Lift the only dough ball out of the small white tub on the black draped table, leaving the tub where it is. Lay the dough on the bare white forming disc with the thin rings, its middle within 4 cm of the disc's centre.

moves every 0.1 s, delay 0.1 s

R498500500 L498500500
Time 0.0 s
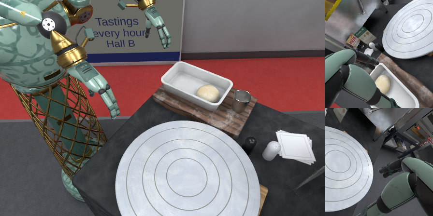C549 R460599345500600500573500431081t513490603i518589604m503590605e389536365 L491612436500600500427500569081t513510603i518411604m503411605e445533429

Lt500501500i500498500
Lt500507497i500492496m500495498
Lt500513493i500486493m500489494
Lt499517489i500482487m500483488
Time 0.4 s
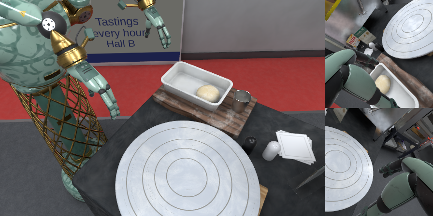C549 R460599345500600500573500431081t513490603i518589604m503590605e389536365 L491612436500600500427500569081t513512603i518410604m503410605e445533429

Lt499514489i500485489m500487490
Lt499509492i500491492m500491493
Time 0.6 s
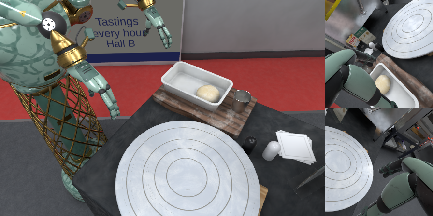C549 R460599345500600500573500431081t513490603i518589604m503590605e389536365 L491612436500600500427500569081t512522597i518399599m503400600e445533429

Li500495495m500494495
Lm500496497
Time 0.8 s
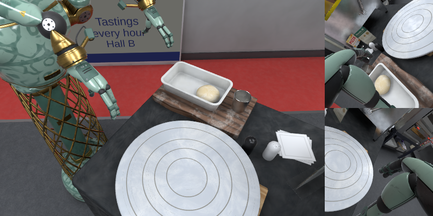C549 R460599345500600500573500431081t513490603i518589604m503590605e389536365 L491612436500600500427500569081t512530590i518391591m503393593e445533429

Lt501501499i500499499
R498502500 L498501500
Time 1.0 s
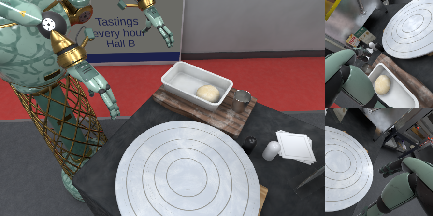C549 R460599345500600500573500431081t513490603i518589604m503590605e389536365 L491612436500600500427500569081t512531590i518390590m503390591e445533429

R498506500e503508499 L498506500e502508499
R498513500e502516499 L499512500e502515499
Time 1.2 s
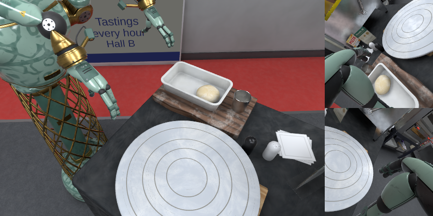C549 R460600345500600500573500431081t513490603i518589604m503590605e390536365 L491612436500600500427500569081t512531589i518390590m503390591e445533429

R498518500e502521499 L499518500e502520499
R498523500e503523499 L498523500e504522500
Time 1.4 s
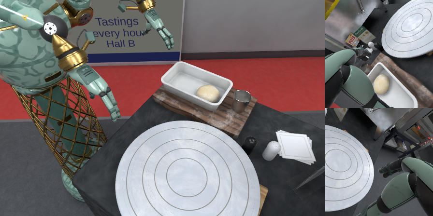C549 R460602345500600500573500431081t513490603i518589604m503590605e390539365 L491615436500600500427500569081t512531589i518390590m503390591e445536429

R498526500e504524500 L498526500e506523501
R498524500e503523499 L498523500e504522501
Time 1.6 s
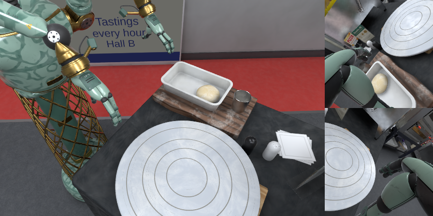C549 R460609345500600500573500431081t513490603i518589604m503590605e390546365 L491622436500600500427500568081t512531589i518390590m503390591e446543429

R498521500e503522499 L498520500e502521500
R498520500e502522499 L498519500e502521499
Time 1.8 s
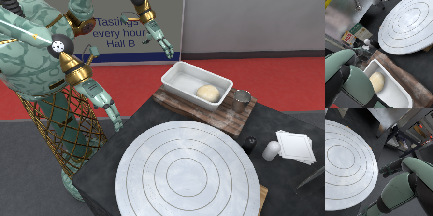C549 R460613345500600500573500431081t513490603i518589604m503590605e390549365 L492626436500600500427500569081t512531589i518390590m503390591e446545429

R498520500e502522499 L498520500e503522499
R498519500e502522498 L499519500e502521499
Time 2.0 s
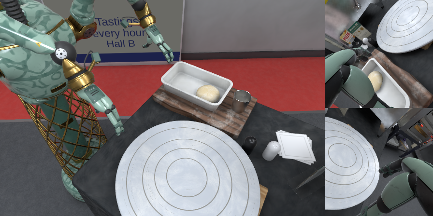C549 R460617345500600500573500431081t513490603i518589604m503590605e390553365 L491630436500600500427500569081t512531589i518390590m503390591e446549429

R498519500e502522498 L499519500e502521499
R498520500e502522499 L499519500e501521499
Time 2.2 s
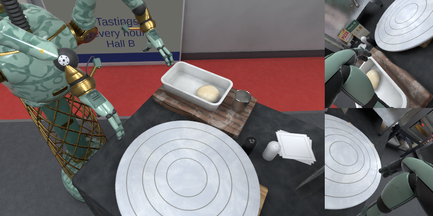C549 R460622345500600500573500431081t513490603i518589604m503590605e390557365 L491634436500600500427500569081t512531589i518390590m503390591e446554429

R498521500e502522499 L498520500e502522500
R498519500e502522499 L498519500e501521499
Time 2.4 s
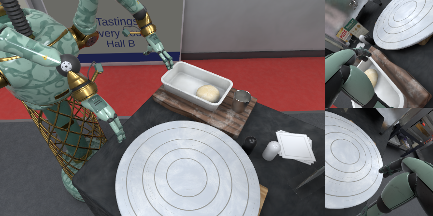C549 R460626345500600500573500431081t513490603i518589604m503590605e390562365 L492639436500600500427500569081t512531589i518390590m503390591e446558429

R498519500e502522499 L498519500e502521499
R498520500e502522499 L499520500e502521499
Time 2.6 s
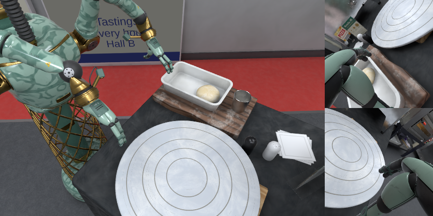C549 R460631345500600500573500431081t513490603i518589604m503590605e390566365 L491643436500600500427500569081t512531589i518390590m503390591e446563429

R498519500e502522498 L499519500e501521499
R499515500e501522497 L498515500e498520498
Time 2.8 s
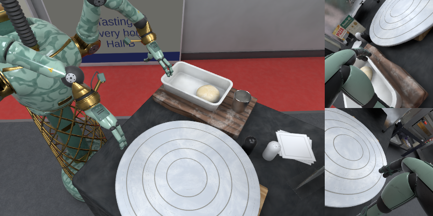C549 R460635345500600500573500431081t513490603i518589604m503590605e390571365 L491648436500600500427500569081t512531589i518390590m503390591e446567429

R499509500e501516498 L498508500e498514498
Re501507499
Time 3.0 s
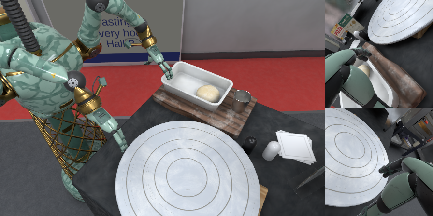C549 R460638345500600500573500431081t513490603i518589604m503590605e390575365 L491651436500600500427500569081t512531589i518390590m503390591e445572429

hold
hold
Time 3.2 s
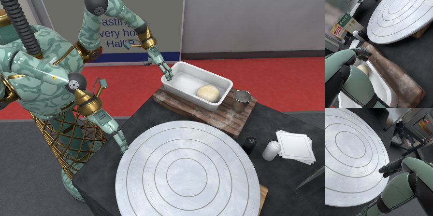C549 R460639345500600500573500431081t513490603i518589604m503590605e389577365 L491652436500600500427500569081t512531589i518390590m503390591e445573429

hold
R498501500 L499501500
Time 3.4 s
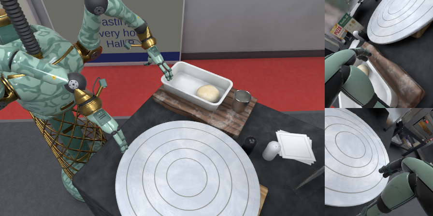C549 R460639345500600500573500431081t513490603i518589604m503590605e389576365 L491652436500600500427500569081t512531589i518390590m503390591e445573429

L502501500500499500500t500496504i500506505m500505504
L510501499498496501500
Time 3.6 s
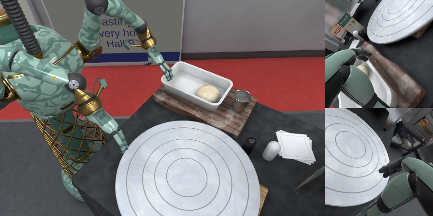C549 R460639345500600500573500431081t513490603i518589604m503590605e390576365 L492652436500600500427500568081t512531589i518390590m503390591e445573429

L521501498496493501500i500506505m500505504
L533502497495490502500t500497502i500505504m500505504
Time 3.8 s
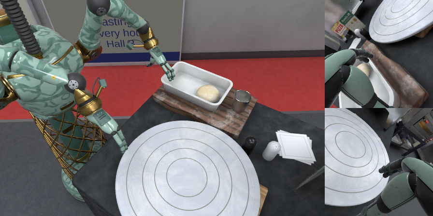C549 R460639345500600500573500431081t513490603i518589604m503590605e389576365 L495652436499600498424500566081t513528592i518395594m503394594e446574429

L541503497494487503500
L544503497493486503500t500498501
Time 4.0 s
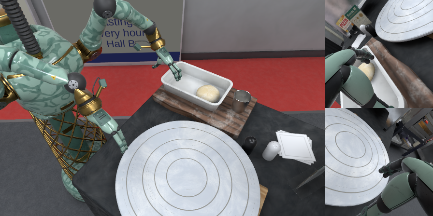C549 R460639345500600500573500431081t513490603i518589604m503590605e390576365 L503653435497600494419501559081t513527594i518397596m503396596e451576429

L543503497493486503500t500497502i500501500
L540504497493485502500
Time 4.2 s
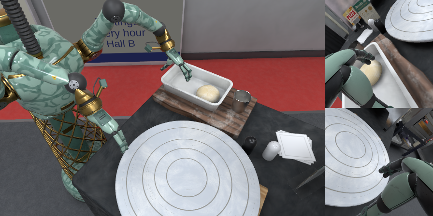C549 R460639345500600500573500431081t513490603i518589604m503590605e389576365 L513654434494599488414501550081t513525594i518399597m503398597e457580430

L538506497494486502500t500499501i500503501m500502501
L538508496495488502500t500502499i500499500m500500501
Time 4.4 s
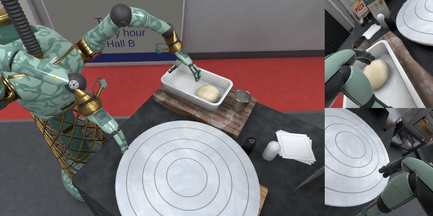C549 R460639345500600500573500431081t513490603i518589604m503590605e389576365 L522655433493598483409501541081t513523596i518399597m503398598e462584430

L538510497495490501500t500499501i500502501m500501501
L534512497496492500500t500499501i500499500m500499500
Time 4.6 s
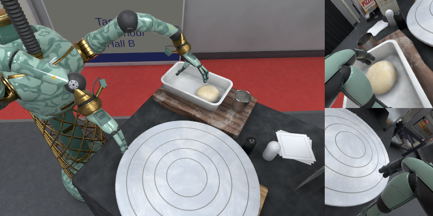C549 R460639345500600500573500431081t513490603i518589604m503590605e389576365 L530657432492597479406500533081t513524595i518399597m503398598e467589430

L528512498497493500500
L521509498497494500500i500499499
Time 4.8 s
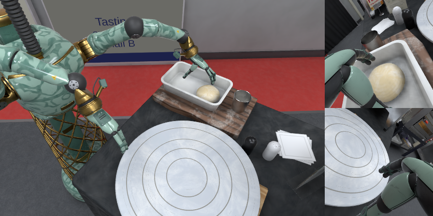C549 R460639345500600500573500431081t513490603i518589604m503590605e389576365 L538660432493597476404500528081t513523596i518400598m503398598e472596432

L514506498498496500500
L506503499
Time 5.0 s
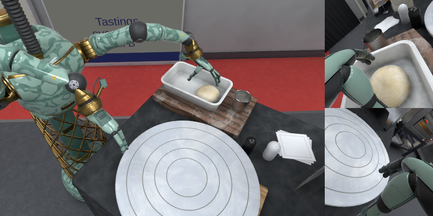C549 R460639345500600500573500431081t513490603i518589604m503590605e389576365 L542661431493596474403499524081t513523597i518399597m503398598e475600433

hold
hold
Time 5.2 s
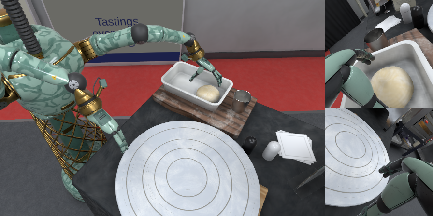C549 R460639345500600500573500431081t513490603i518589604m503590605e389576365 L544662431493596473403499524081t513523597i518399597m503398598e476603433

hold
hold
L497499500
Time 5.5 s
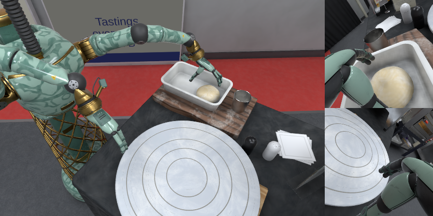C549 R460639345500600500573500431081t513490603i518589604m503590605e389576365 L544662431493596473403500524081t513523597i518399597m503398598e476603433

L496499500
hold
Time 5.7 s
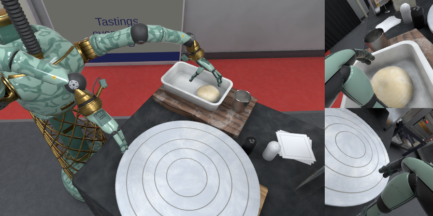C549 R460639345500600500573500431081t513490603i518589604m503590605e389576365 L543662431493596473403500524081t513523597i518399597m503398598e475602433

hold
L503505499m500501500
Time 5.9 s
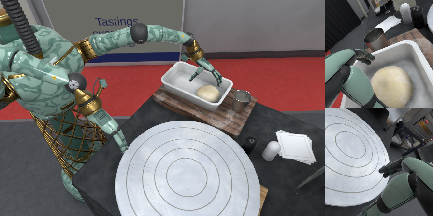C549 R460639345500600500573500431081t513490603i518589604m503590605e389576365 L543662431493596473403500523081t513523597i518399597m503398598e475602433

L508512499
L509519499
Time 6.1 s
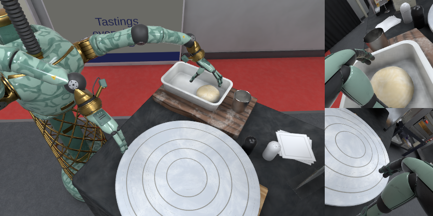C549 R460639345500600500573500431081t513490603i518589604m503590605e389576365 L545664431493596473403500524081t513523597i518399597m503398598e476604434

L509523499499499499500
L505523500
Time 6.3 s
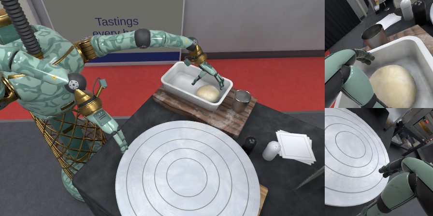C549 R460639345500600500573500431081t513490603i518589604m503590605e389576365 L547668431493596473403500524081t513523597i518399597m503399598e478608435

L501520500
L498515500
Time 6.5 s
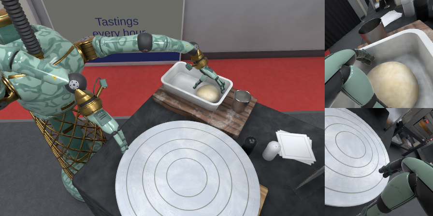C549 R460639345500600500573500431081t513490603i518589604m503590605e389576365 L549673431494596473403500523081t513523597i518399597m503399598e479613436

L497510500t500497502i500503503m500504503
L498505500t500495503i500504503m500505503
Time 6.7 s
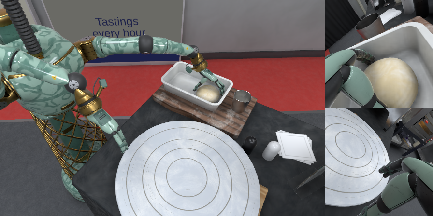C549 R460639345500600500573500431081t513490603i518589604m503590605e389576365 L549677431494596473403500523081t513523597i518399597m503399598e480616437

L499501499t500495503i500505503
Lt500495502i500504501m500502500
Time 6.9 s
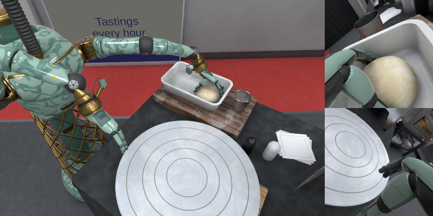C549 R460639345500600500573500431081t513490603i518589604m503590605e389576365 L549677431494596473403500523081t512520599i518402599m503403601e480617437

Lt500500499i500502501m500501501
Lt500497501i500502501
Lt500490503i500508503m500504501
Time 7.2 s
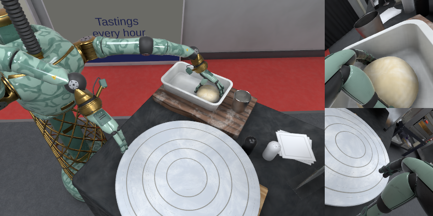C549 R460639345500600500573500431081t513490603i518589604m503590605e389576365 L550677430494596473403500523081t513518599i518404600m503404601e480618437

Lt501478506i500515505m500509502
Lt501476505i500517504m500510502
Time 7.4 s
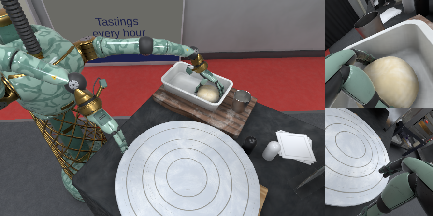C549 R460639345500600500573500431081t513490603i518589604m503590605e389576365 L550677430494596473403500523081t512514601i518408601m503406602e480618437

Lt501479504i499514504m500508502
Lt501478502i499516504m500510503
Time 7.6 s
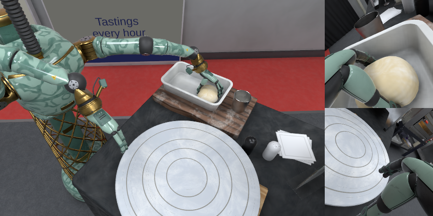C549 R460639345500600500573500431081t513490603i518589604m503590605e389576365 L550677430494596473403501523076t513502604i518415604m503412603e480618437

Lt500478503i499517504m500512502
hold
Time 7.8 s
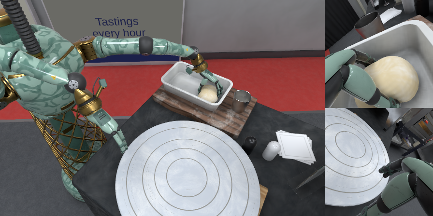C549 R460639345500600500573500431081t513490603i518589604m503590605e389576365 L550677430494596472403501523070t513498605i517418606m504414605e480618437

Lt500483501i500514502
Lt501480500i500516500m500511500
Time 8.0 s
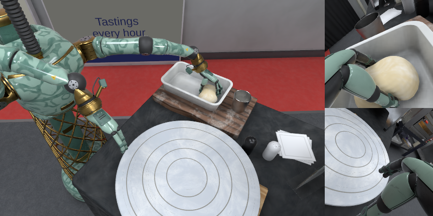C549 R460639345500600500573500431081t513490603i518589604m503590605e389576365 L550677430495596472403501523062t513495606i517421607m504418605e480618437

L497498500t501484500i500514500m500509500
L496492500501500501500t500488500i500511500m500507500
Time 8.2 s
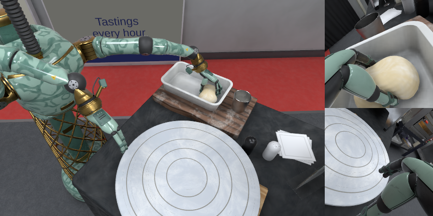C549 R460639345500600500573500431081t513490603i518589604m503590605e389576365 L550677430494596472403501523056t513492607i517425607m504421606e480618437

L495483499t500490499i500508499
L494474498
